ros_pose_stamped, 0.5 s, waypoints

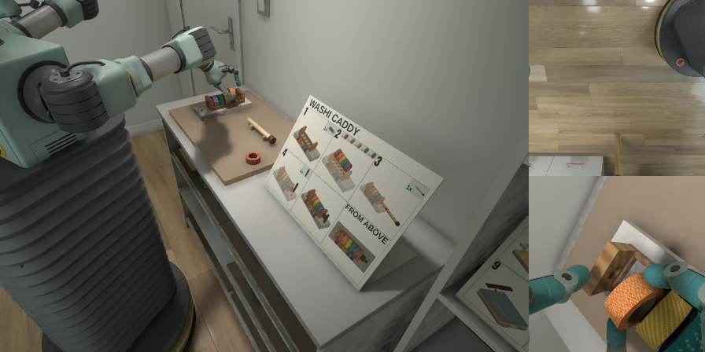R 730 -97 99, 54 -29 -79, -69 38 -62, 50, tips 0 -33 147, 29 16 147, -29 16 147. L 287 447 316, 0 0 -100, 0 -100 0, 142, tips 0 82 147, 71 -41 147, -71 -41 147. Base. Camera -273 -816 650, 67 38 -63, 49 -87 0
right_pose: {position: {x: 0.7301, y: -0.0966, z: 0.0992}, orientation: {x: -0.481, y: 0.814, z: -0.280, w: 0.168}}
right_gripper: {position: 0.0505}
right_thumb: {thumb_x: 0.0000, thumb_y: -0.0328, thumb_z: 0.1465}
right_index: {index_x: 0.0293, index_y: 0.0165, index_z: 0.1465}
right_middle: {middle_x: -0.0291, middle_y: 0.0164, middle_z: 0.1468}
left_pose: {position: {x: 0.2875, y: 0.4470, z: 0.3159}, orientation: {x: 1.000, y: 0.000, z: -0.001, w: 0.001}}
left_gripper: {position: 0.1421}
left_thumb: {thumb_x: 0.0000, thumb_y: 0.0820, thumb_z: 0.1466}
left_index: {index_x: 0.0711, index_y: -0.0410, index_z: 0.1465}
left_middle: {middle_x: -0.0711, middle_y: -0.0410, middle_z: 0.1465}
base: {forward: 0.0000, left: 0.0000, turn_left: 0.000}

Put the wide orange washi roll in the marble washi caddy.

right_pose: {position: {x: 0.7301, y: -0.0966, z: 0.0912}, orientation: {x: -0.474, y: 0.805, z: -0.306, w: 0.181}}
right_gripper: {position: 0.0365}
right_thumb: {thumb_x: 0.0000, thumb_y: -0.0326, thumb_z: 0.1465}
right_index: {index_x: 0.0160, index_y: 0.0151, index_z: 0.1433}
right_middle: {middle_x: -0.0154, middle_y: 0.0146, middle_z: 0.1436}
left_pose: {position: {x: 0.2875, y: 0.4466, z: 0.3161}, orientation: {x: 1.000, y: 0.000, z: 0.000, w: 0.000}}
base: {forward: 0.0000, left: -0.0001, turn_left: 0.000}
